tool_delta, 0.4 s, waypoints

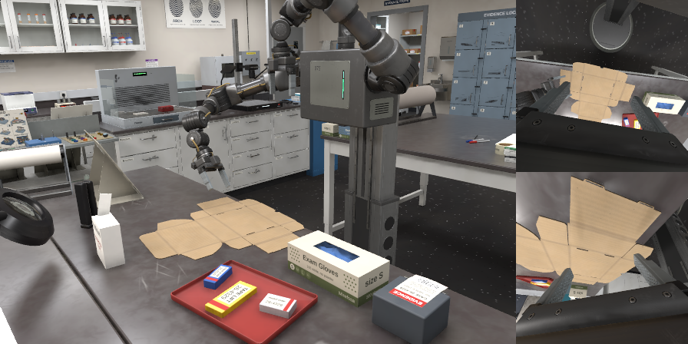R -175 494 1535, 39 82 -42, 49 20 85, 110. L 81 131 1482, 0 100 0, 53 0 -85, 110. Base. Camera 582, -1 28 96, 100 4 0

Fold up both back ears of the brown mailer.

R495442513478520432500 L501500500 B500500500
